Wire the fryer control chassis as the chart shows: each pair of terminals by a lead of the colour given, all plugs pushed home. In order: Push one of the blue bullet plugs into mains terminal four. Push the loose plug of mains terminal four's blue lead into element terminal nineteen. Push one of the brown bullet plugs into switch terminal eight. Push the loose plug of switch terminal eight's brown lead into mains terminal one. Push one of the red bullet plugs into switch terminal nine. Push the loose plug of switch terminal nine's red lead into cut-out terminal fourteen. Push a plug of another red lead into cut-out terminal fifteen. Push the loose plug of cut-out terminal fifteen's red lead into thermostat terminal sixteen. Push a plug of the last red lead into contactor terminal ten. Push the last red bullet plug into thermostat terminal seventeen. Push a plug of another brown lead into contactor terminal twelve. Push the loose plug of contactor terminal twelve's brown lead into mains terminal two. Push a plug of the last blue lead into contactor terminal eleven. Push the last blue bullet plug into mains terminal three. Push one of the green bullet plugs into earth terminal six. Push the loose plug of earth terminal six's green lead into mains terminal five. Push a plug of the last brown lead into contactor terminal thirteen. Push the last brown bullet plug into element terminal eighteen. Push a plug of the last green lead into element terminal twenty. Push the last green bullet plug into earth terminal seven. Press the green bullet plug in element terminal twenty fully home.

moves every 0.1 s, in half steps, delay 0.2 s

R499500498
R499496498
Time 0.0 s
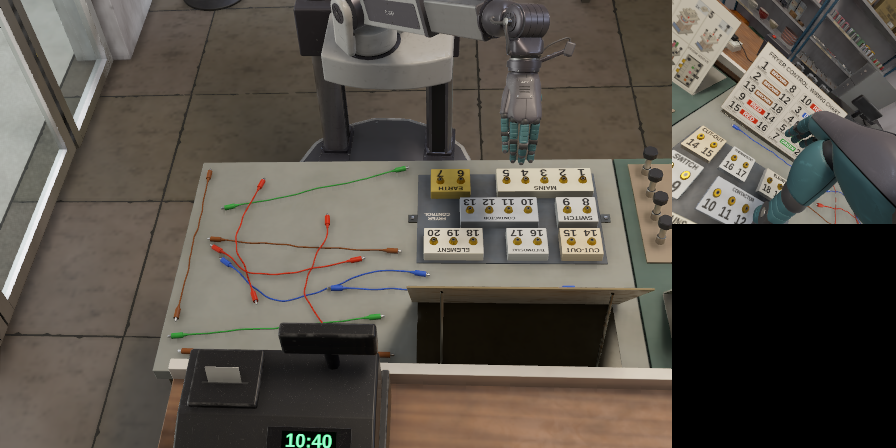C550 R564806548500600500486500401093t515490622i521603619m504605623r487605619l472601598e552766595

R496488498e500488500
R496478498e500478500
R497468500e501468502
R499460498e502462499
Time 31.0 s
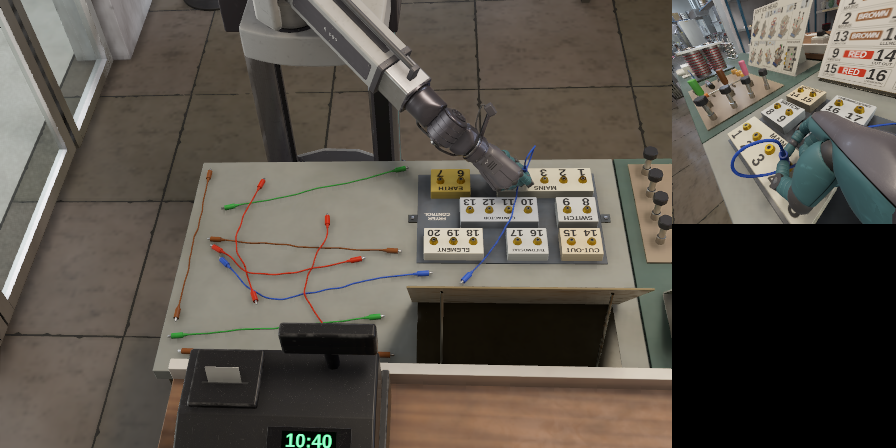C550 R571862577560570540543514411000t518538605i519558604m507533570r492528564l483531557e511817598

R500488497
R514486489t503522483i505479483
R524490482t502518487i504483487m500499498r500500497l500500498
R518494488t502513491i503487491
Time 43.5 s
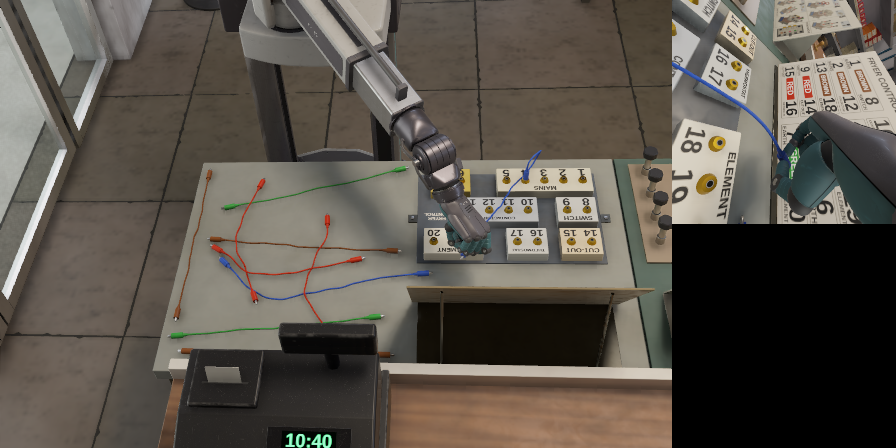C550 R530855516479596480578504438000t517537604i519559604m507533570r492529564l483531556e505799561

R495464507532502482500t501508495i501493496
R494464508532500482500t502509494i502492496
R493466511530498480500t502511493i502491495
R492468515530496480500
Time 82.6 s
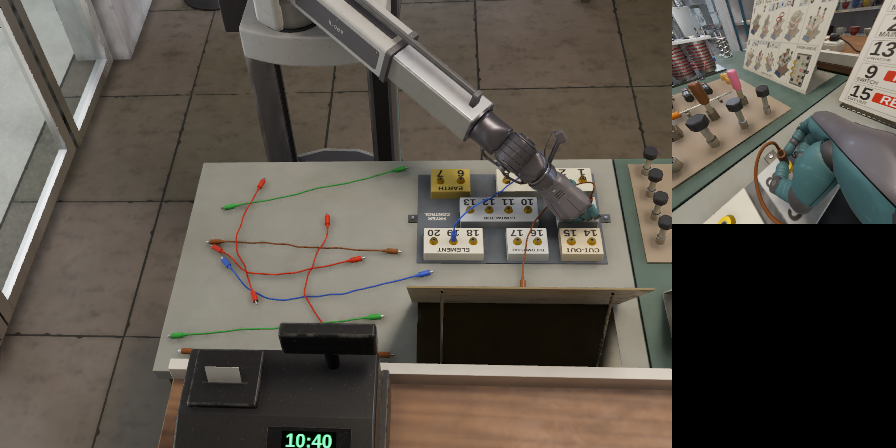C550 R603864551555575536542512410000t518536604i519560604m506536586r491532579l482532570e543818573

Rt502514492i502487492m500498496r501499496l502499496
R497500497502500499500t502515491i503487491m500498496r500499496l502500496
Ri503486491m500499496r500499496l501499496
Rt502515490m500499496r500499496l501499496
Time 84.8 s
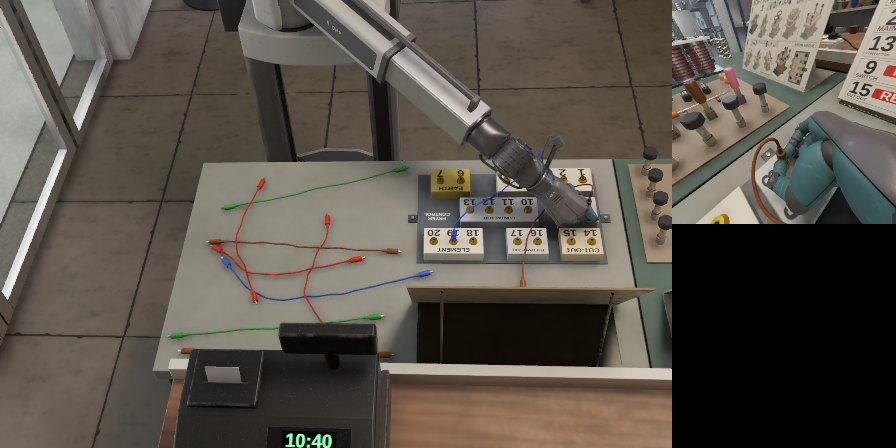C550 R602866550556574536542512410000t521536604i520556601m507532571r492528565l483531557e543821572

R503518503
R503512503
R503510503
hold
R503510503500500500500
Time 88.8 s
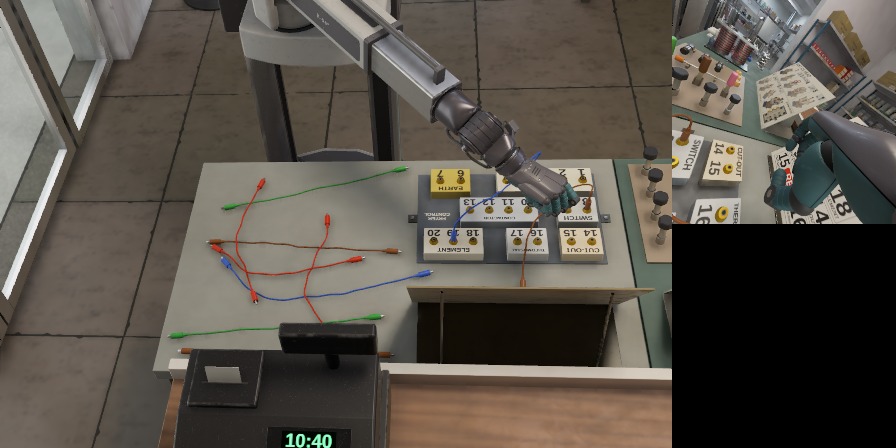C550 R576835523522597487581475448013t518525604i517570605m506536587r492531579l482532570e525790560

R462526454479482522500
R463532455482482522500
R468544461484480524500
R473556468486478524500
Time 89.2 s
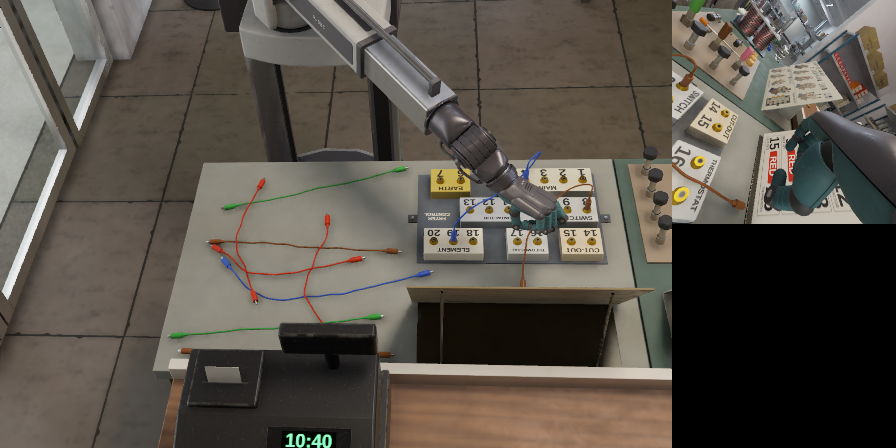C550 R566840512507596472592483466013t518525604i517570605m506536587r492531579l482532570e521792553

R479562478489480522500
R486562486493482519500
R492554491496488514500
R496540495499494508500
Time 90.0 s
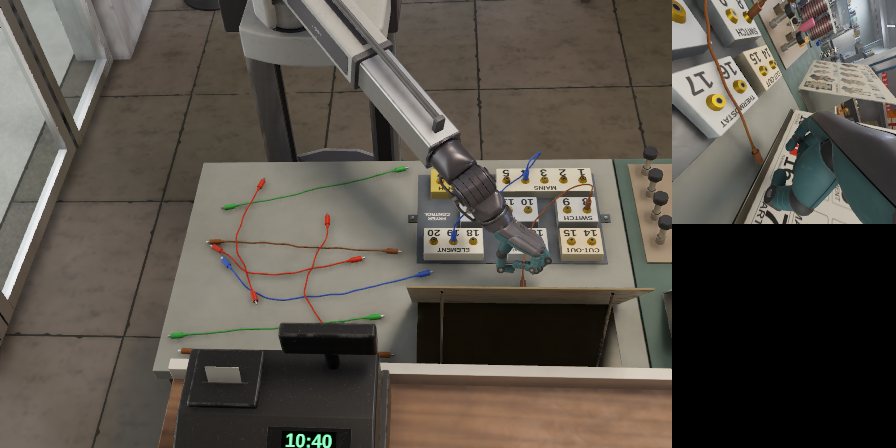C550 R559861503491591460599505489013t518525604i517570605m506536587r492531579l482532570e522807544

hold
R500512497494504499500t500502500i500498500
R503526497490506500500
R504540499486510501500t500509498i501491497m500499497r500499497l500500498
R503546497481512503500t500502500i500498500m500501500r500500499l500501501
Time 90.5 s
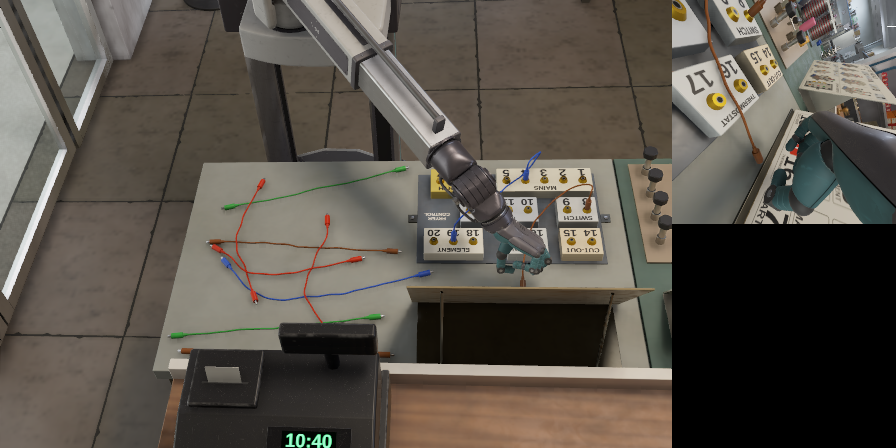C550 R559862503491591459599505488012t518526604i517569605m506536587r492531579l482532570e522808544

R502540499486508501500t500505499i501494498m500500499r500500498l500500499
R500534500t500497501i500503501m500501502r500500501l500501502
R499526498497500500500m500500501
R499518498t500497501
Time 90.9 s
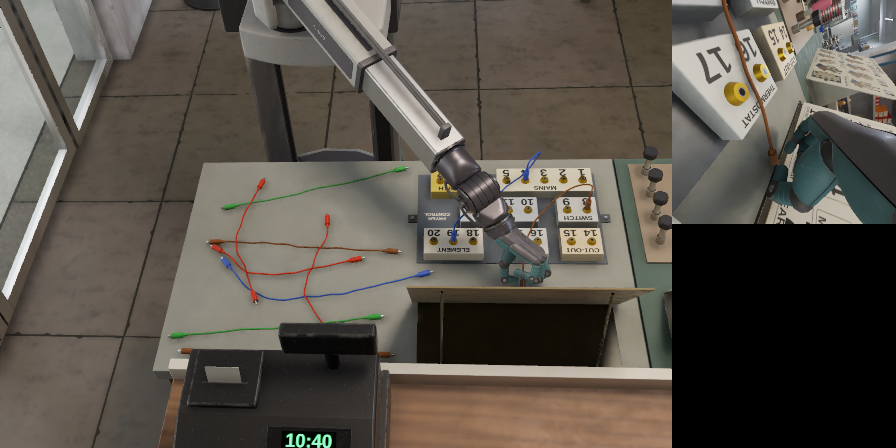C550 R559870502487586451598504481005t518531603i518564604m506536586r492531578l482532570e525818550

hold
Rr500500499
R497500500i499501501
hold
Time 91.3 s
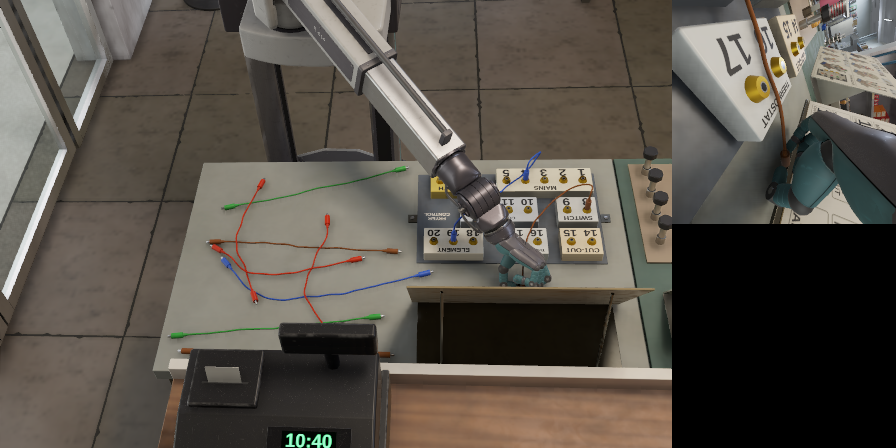C550 R560875502486585449598504480008t518529604i518566605m506536587r492531579l482533571e525821550

Rt500502500i500499501
R499500498502500499500t500505500i501495500
hold
R497502497503500500500i501495499
R497500497504500499500t500502500i501495499
R497500500i501495499
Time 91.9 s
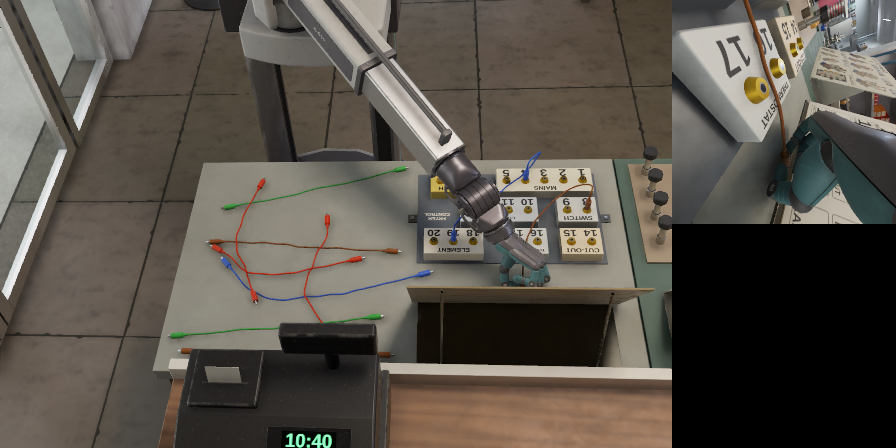C550 R560875503487585449598503480004t518531604i518564605m506536587r492531578l482533571e525821550

R497500500503500500500t500502500i500495499
R499500498503500500500t500500499i500498499
Rt501505496i501495497m500499497r500499497l501499497
R499500498502500499500t501509495i502492495m500498496r500499496
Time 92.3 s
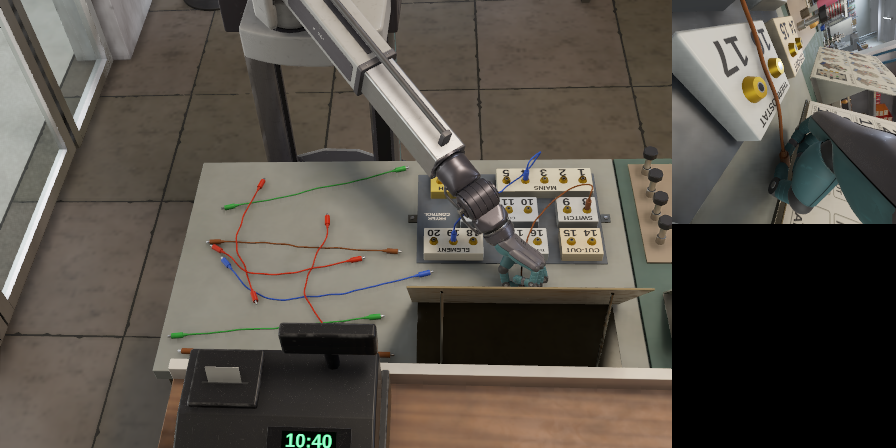C550 R560875503487586451598504481000t518534605i519558604m506536587r492531578l482533571e525821549

Rt500505497i501496497m500498496r500499496l502499496
Rt500502499i500497498m500498496r500499496l502500496
Rm500498496r500499496l502500496
Rm500499496r500499496l501499496
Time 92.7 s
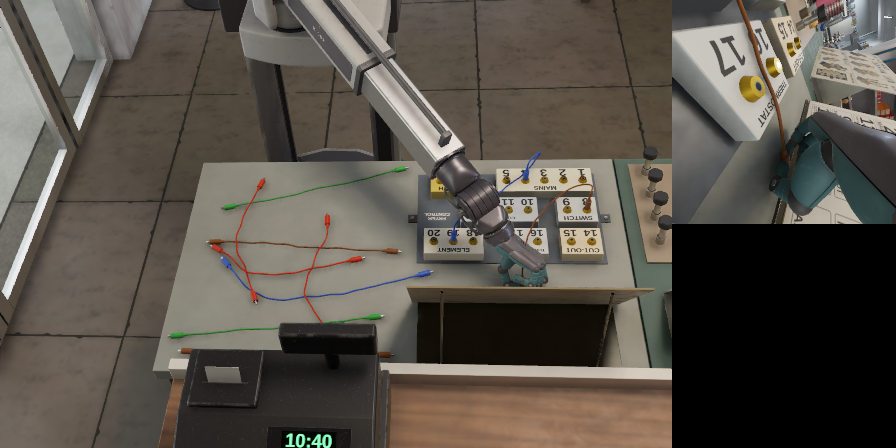C550 R560875502487587452598504480000t518536603i520558604m506535583r492530575l482531567e525821548

Rm500499496r500499496l500499496
R498488501m500499496r500499496l500499496
R501466507499502496500m500499496r500499496
R503444513501508489500m500499496r500499496l501500497
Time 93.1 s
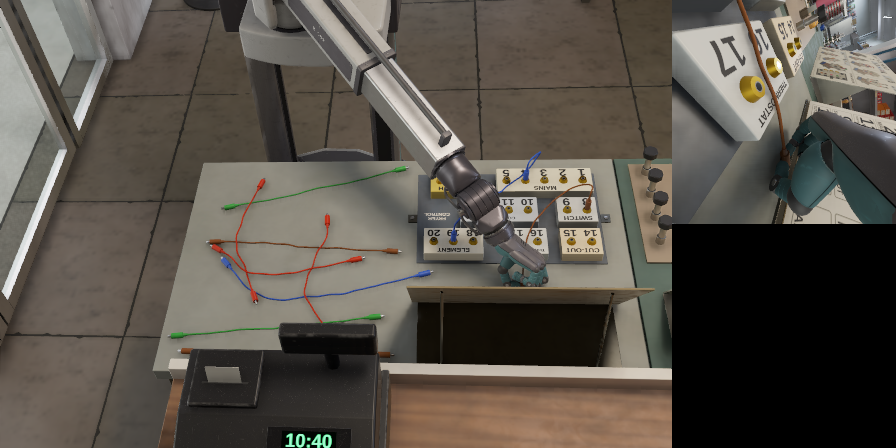C550 R560875503487587452598504480000t518536604i519559604m507533578r492529571l483531562e525821548

R505424519505514481500
R508414522508518475500m500500497r500500497
R511416522511520473500i501495497m500500497l500501499
R513422525514520473500t499503497i501494496r500501498
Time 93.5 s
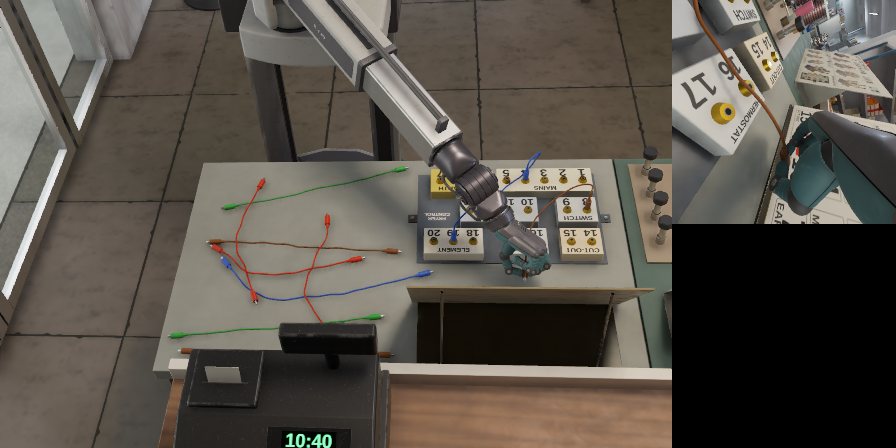C550 R561863505492588454597496475000t518536604i519559604m507532573r492528567l484530558e524812552

R518430532515520472500t500504497i502493496m500501498r500501498
R523442541518518472500t499503498i501494497r500501498
R528452547520516473500t500504497i501493496r500500498
R532466554522516474500i501492495
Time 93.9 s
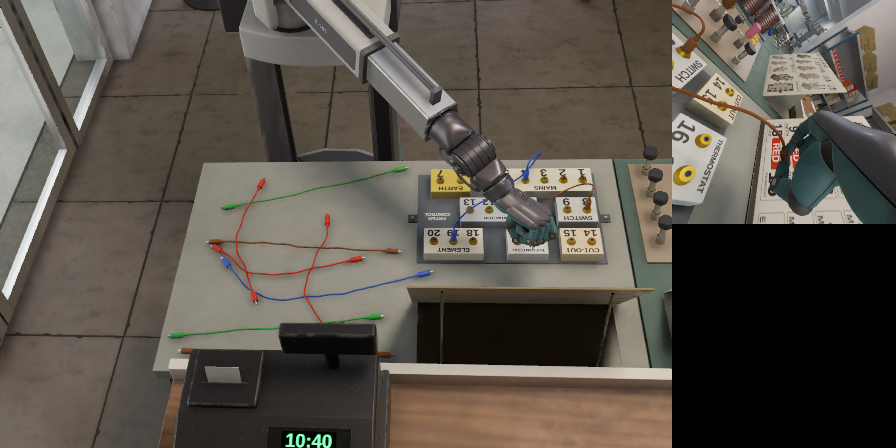C550 R565846512504593463589480459000t518536603i519558603m507532570r492528565l483531556e522800559

R534478557524514475500t500506496i502491494
R534486557525514477500t500507496i502490494
R536492559528514477500
R536498559528512477500
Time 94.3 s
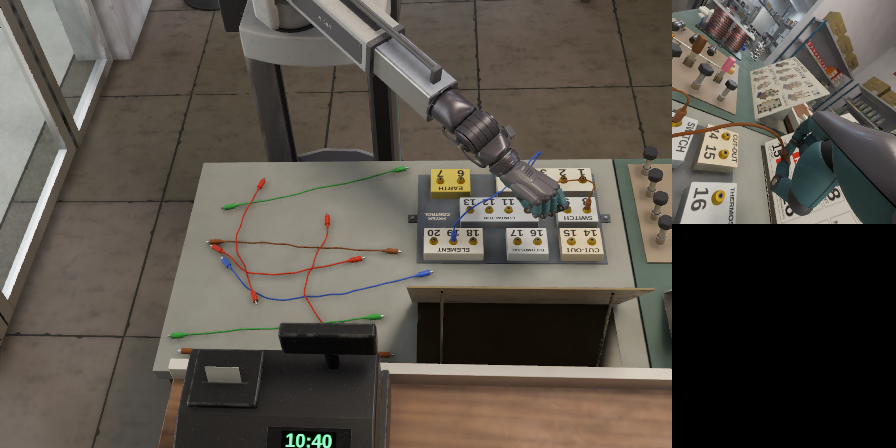C550 R573838524519596477578471444000t518536603i519558603m507533570r492529564l483531556e524794568

R537500557529512479500t501507495
R536500559530512480500
R537500560530512480500t501506496i502491495
R538502562530512480500t500507495i502490494
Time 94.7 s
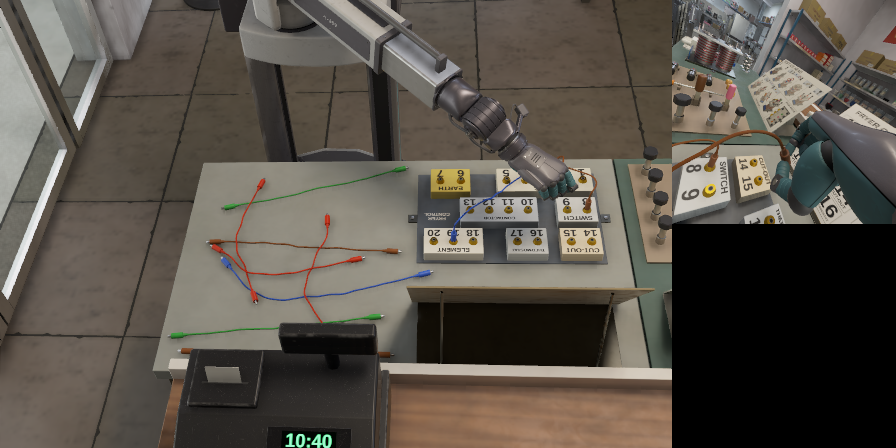C550 R581838537532594492568471432000t518537603i519558603m507533570r492528564l483531556e528795576

R540504563532512482500
R542508566531510484500
R542512569533510486500
R539526566534510488500
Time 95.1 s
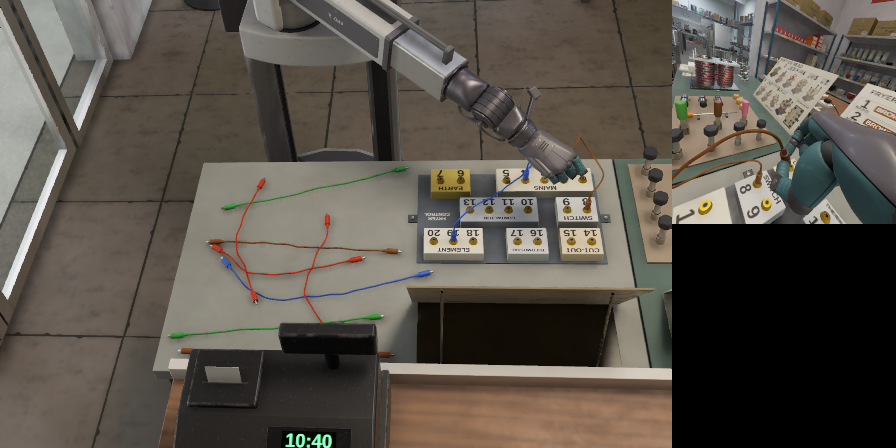C550 R592838553548587512555481419000t518537603i519558603m507533570r492528564l483531556e532797585

R534548557535512492500
R526564541533512496500
R516574526526508500500t501505496i502491495
R506568511518506503500t500507496i502490494
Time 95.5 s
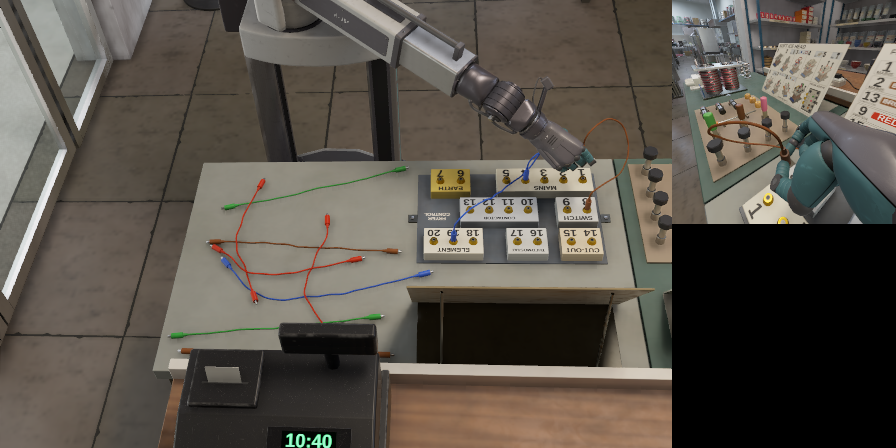C550 R601844568557578528547498412000t518537603i519558603m507533570r492528564l483531556e538803593

R501554504511502504500
R498532501
R499512498500500503500t500503497i501493496
Rt500500499i501496498
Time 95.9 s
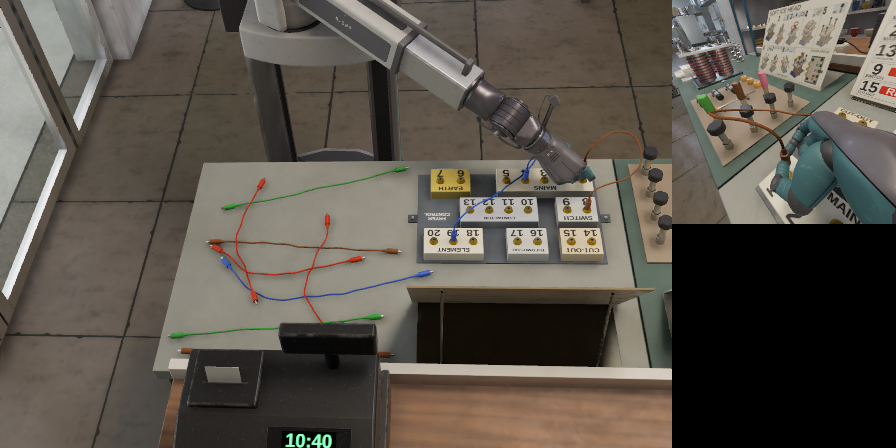C550 R604859573557573537542512410000t518537603i519558603m507533570r492528564l483531556e542814593

hold
hold
hold
hold
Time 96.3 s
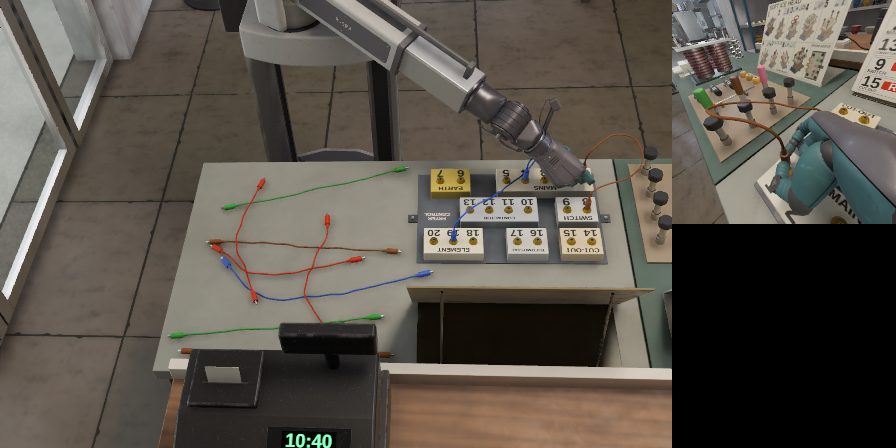C550 R604861573557574537542512410000t517536604i519559604m507533570r492528564l483531556e542815593

hold
R500506500500500497500
R503512500499500496500
R503512500497500497500
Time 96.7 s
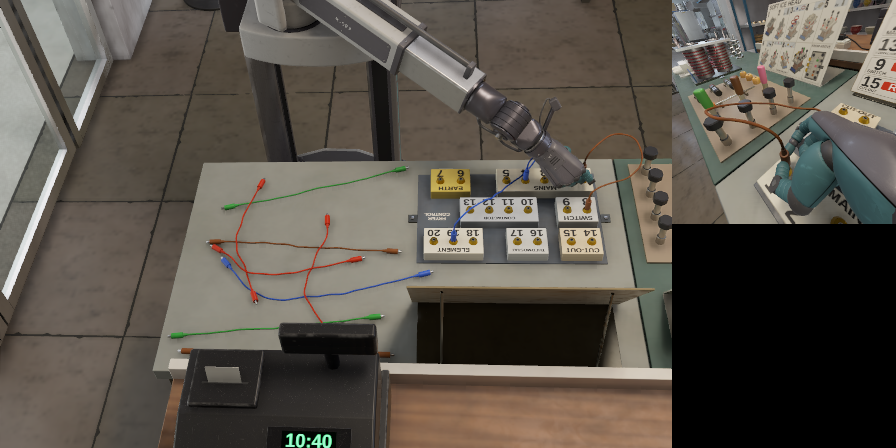C550 R604861573556574537542512410000t518536604i519559604m507533570r492528564l483531556e542815593

R500510500
R499508498
R497506497
R496506498
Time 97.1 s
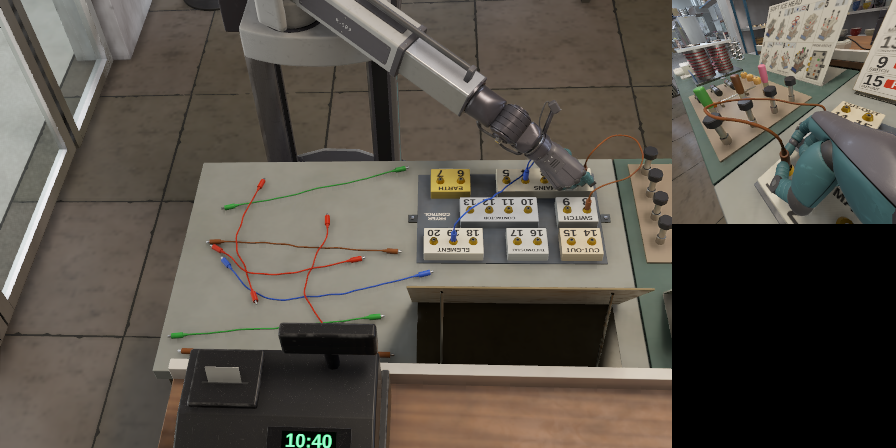C550 R605863573558573536542510410000t518536604i519559604m507533570r492528564l483531556e543818594

R497506500t500502498i501495497
Rt500504498i501494497
Rt500505497i501493496
Rt500506497i501492496
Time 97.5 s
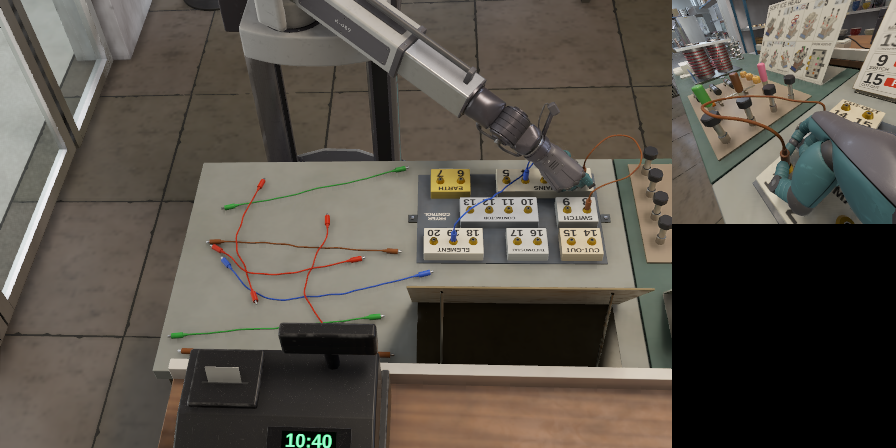C550 R605864573558573536542510410000t518536603i519558603m507533570r492528564l483531556e542819594

Rt500507496i502491495
R500504500t500510494i502488493m500500501r499501499l500500502
R500510500t501517488i503482486
R500516500t502520486i503480483
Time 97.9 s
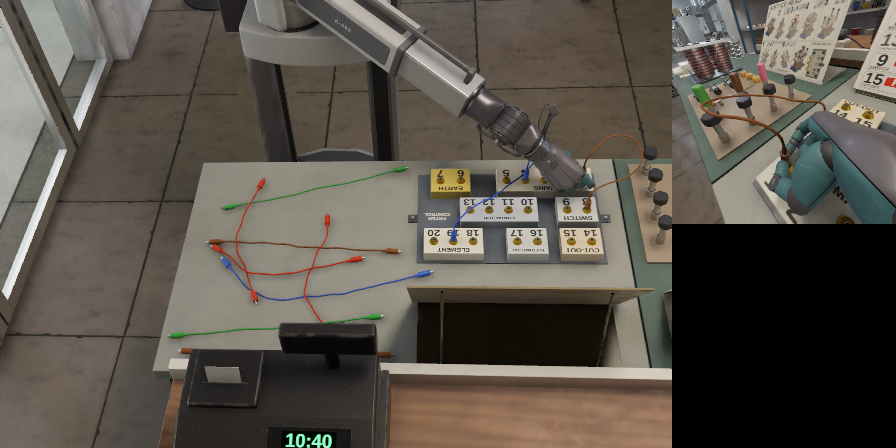C550 R605864573558573536542510410000t519536603i520558603m507533570r492528564l483531556e542819594

R500522500i503480484l501500501
R499524498m500500499r500500498
Rt501521485
Rl500500501
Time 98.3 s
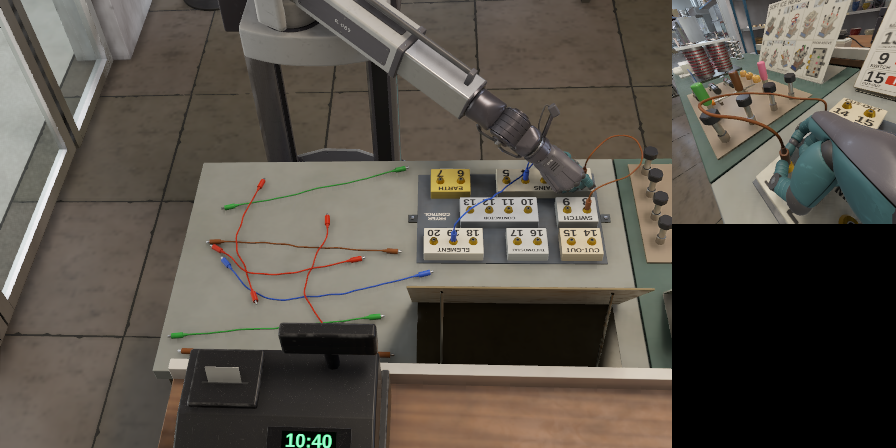C550 R605866573558573535542510410000t520537603i520557602m507533571r492529565l483531557e543820594

hold
hold
hold
hold
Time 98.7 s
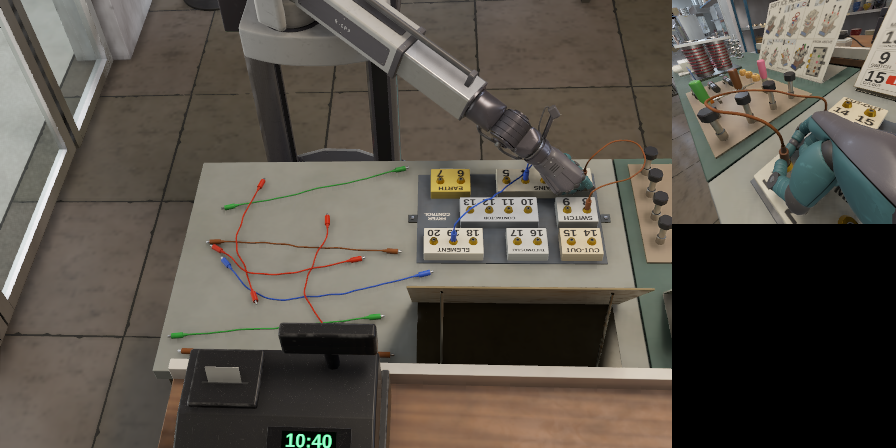C550 R605867573558574535542510410000t521537603i520557602m507533570r492529564l483531556e543821594

R498508501
R497500503
hold
hold
Rt500518489i503484489r500500499
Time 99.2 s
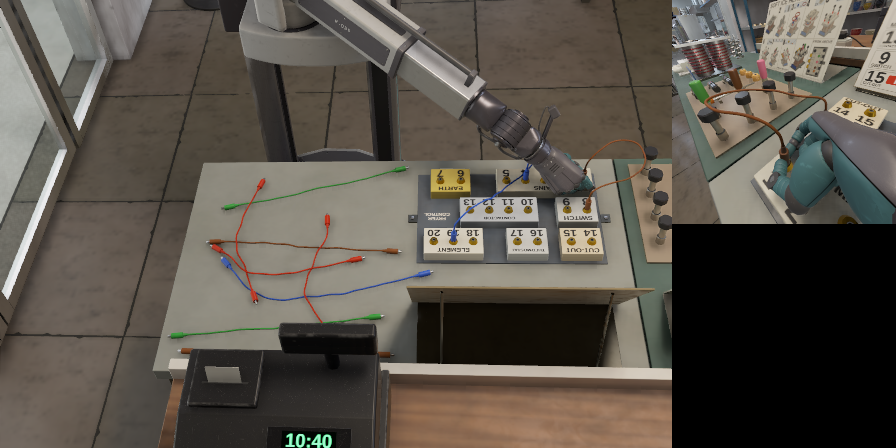C550 R605866573558574535542510410000t521537604i519557602m507533570r492529564l483531556e543820594

R498504501t500506497i501494497l501500500
R497504500t500499500i499500500r499500500l501500500
R497502500i499500500r499500500l499500500
Rt500499500i500501500r500500499l499500500
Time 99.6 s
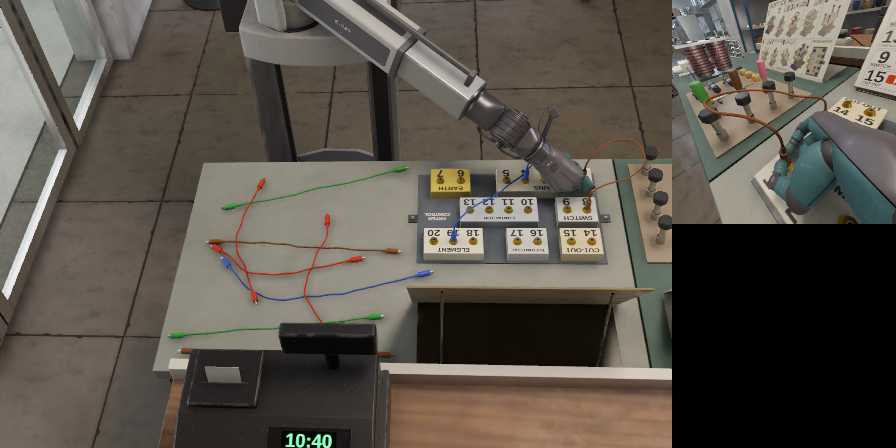C550 R605866573558573536542510410000t521536604i519558603m507533570r492529564l483531556e543820594

R497502500r501500500
Rt500496501i500502500l501500500
Rt498493500i499506501m500500504r500500503l501500504
Rt498492501i499508502m500501505r499501507l501499508
Rt498496500i499506502m500502511r499501508l500500511
R496498498t498500499i499502501m500501506r499501507l499501510
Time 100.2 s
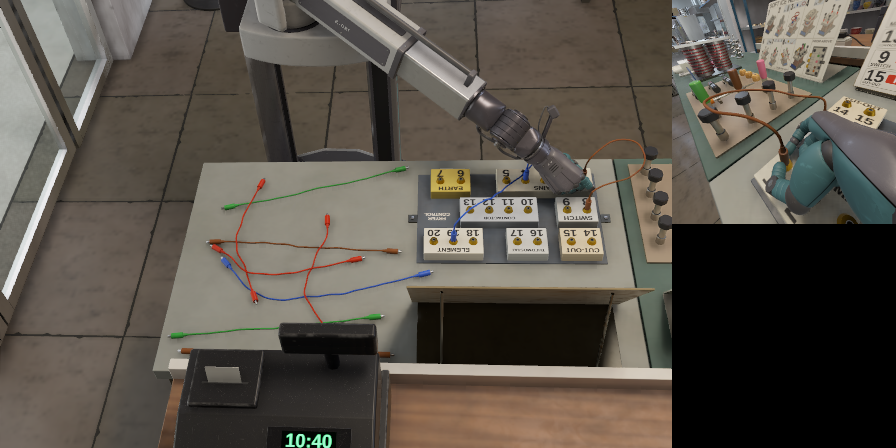C550 R604866573558573536542510410001t520532605i519562603m507533571r492529565l483531557e543820594

R485484494500502497500t498498499i499503501m499503508r499502508l499502509
R474464488499504496500r500501504l499502507
R469438484495504494500m500501503l500501503
R469418484494504492500m500501502r500500499
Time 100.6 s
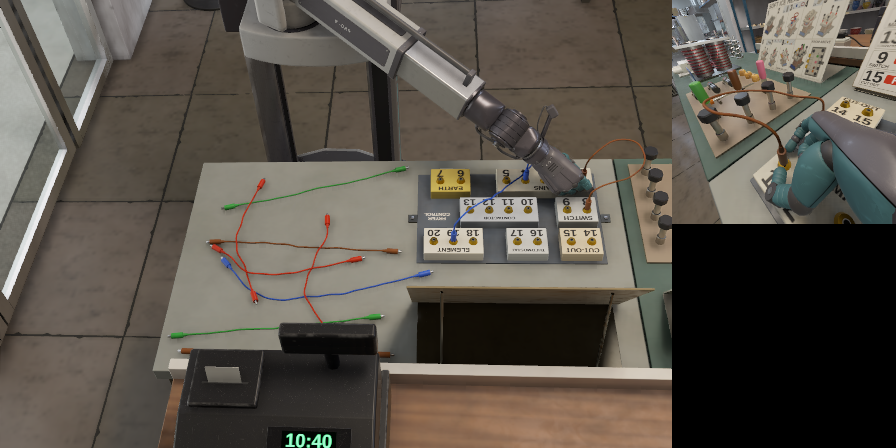C550 R604866573558573536542510410008t518528604i518568605m507534579r491530575l482531567e541820594

R475406489492502494500m500501502
R485400494488498495500
R481400495486496499500m500500502l501500500
R465408492486496501500
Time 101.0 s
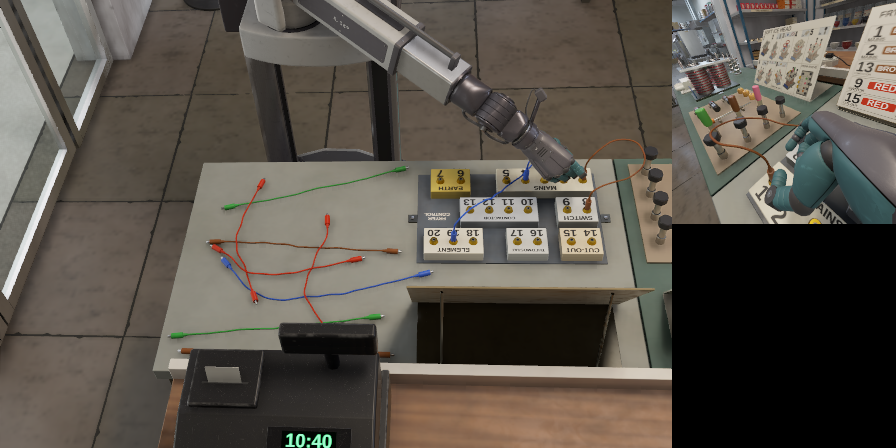C550 R597848570562572530540504408013t517525604i517570606m506536584r491531579l482532571e534807595

R436444488489500506500
R408482486493506511500m500500501
R396500487494506515500
R395504483494506518500
